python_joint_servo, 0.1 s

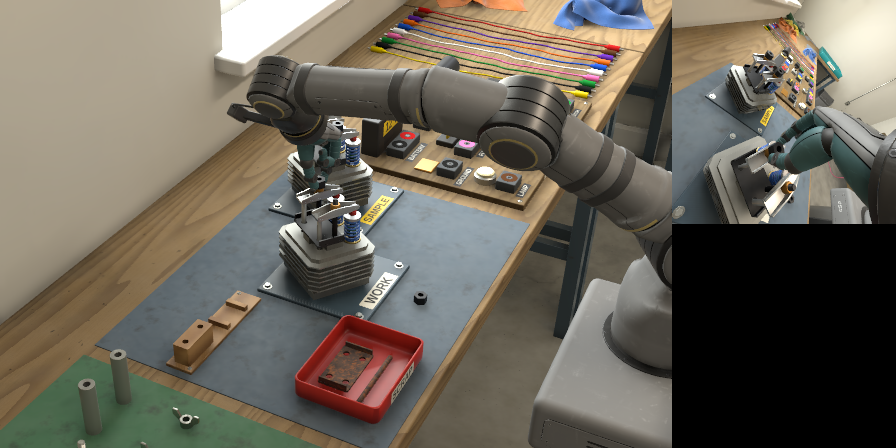R joints -31 49 -38 59 -8 87 103, 560 -4 156, 0 0 -100, -18 -98 0, 5, tips 12 27 104, 14 52 105, 6 38 53. Torso joints 498. Base. Camera 9 1082 887, 36 -75 -55, -90 -44 2
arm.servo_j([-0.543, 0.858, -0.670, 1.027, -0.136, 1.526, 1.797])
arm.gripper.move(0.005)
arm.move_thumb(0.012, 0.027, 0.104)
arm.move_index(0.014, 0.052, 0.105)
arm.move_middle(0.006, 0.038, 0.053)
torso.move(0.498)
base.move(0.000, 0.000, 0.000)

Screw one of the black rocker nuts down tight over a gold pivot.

arm.servo_j([-0.591, 0.775, -0.665, 1.165, -0.200, 1.375, 1.683])
arm.gripper.move(0.000)
arm.move_thumb(0.013, 0.030, 0.103)
arm.move_index(0.015, 0.049, 0.104)
